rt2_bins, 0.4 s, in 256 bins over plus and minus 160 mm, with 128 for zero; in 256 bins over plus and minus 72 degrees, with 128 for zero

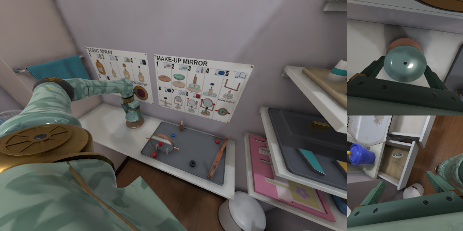R 261 -271 953, -4 -54 -84, -75 57 -33, 110. L 355 634 961, 1 0 -100, 23 -97 0, 101. Base. Head 42 41. Camera 105 57 1457, 56 51 -65, 67 -74 0

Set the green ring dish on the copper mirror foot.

0 128 128 128 128 128 128 0 128 128 121 128 128 128 44 128 128 128 128 128
